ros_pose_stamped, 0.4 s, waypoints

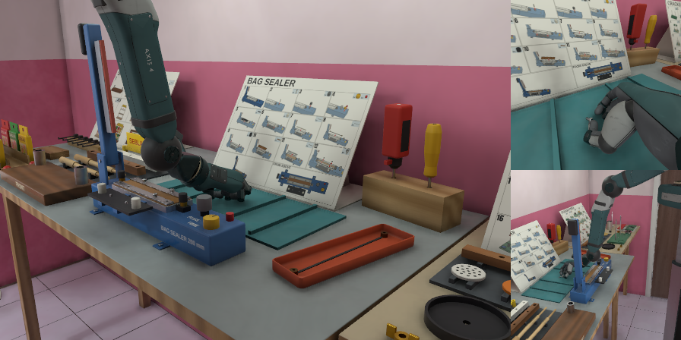R 464 -448 808, 67 -3 -75, -6 -100 -2, 6, tips 17 31 106, 18 63 108, 6 43 74. Base. Camera -499 -459 1138, 96 -5 -26, -6 -100 -1
pose: {position: {x: 0.4637, y: -0.4483, z: 0.8085}, orientation: {x: 0.934, y: -0.033, z: 0.357, w: 0.001}}
gripper: {position: 0.0063}
thumb: {thumb_x: 0.0174, thumb_y: 0.0315, thumb_z: 0.1061}
index: {index_x: 0.0180, index_y: 0.0625, index_z: 0.1076}
middle: {middle_x: 0.0058, middle_y: 0.0431, middle_z: 0.0738}
base: {forward: 0.0000, left: 0.0000, turn_left: 0.000}

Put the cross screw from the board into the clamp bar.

pose: {position: {x: 0.4669, y: -0.4490, z: 0.8085}, orientation: {x: 0.932, y: -0.032, z: 0.360, w: 0.003}}
gripper: {position: 0.0101}
thumb: {thumb_x: 0.0174, thumb_y: 0.0289, thumb_z: 0.1061}
index: {index_x: 0.0171, index_y: 0.0650, index_z: 0.1076}
middle: {middle_x: 0.0057, middle_y: 0.0431, middle_z: 0.0739}
